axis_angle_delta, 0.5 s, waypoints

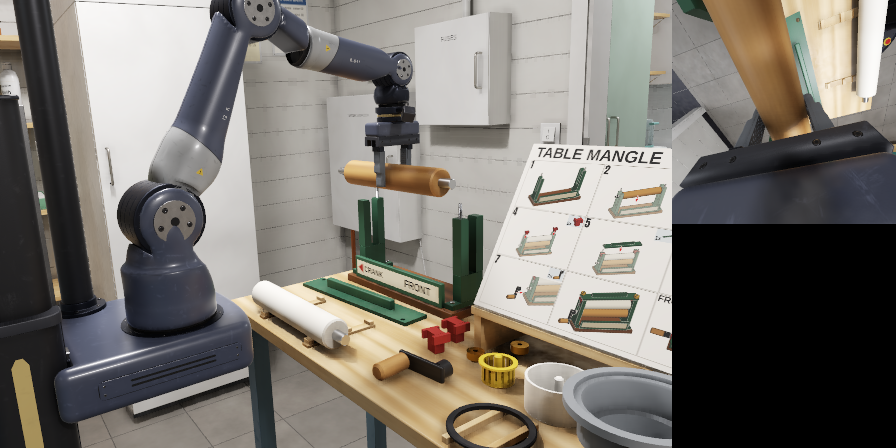R 561 29 268, -1 0 -100, -100 1 1, 55. Base. Camera -180 -878 430, 53 82 -21, 83 -55 -5

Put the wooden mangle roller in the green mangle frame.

position: 6.4 0.4 -2.3; rotation: 0.19 -0.98 0.00 0.4; gripper: 4.5
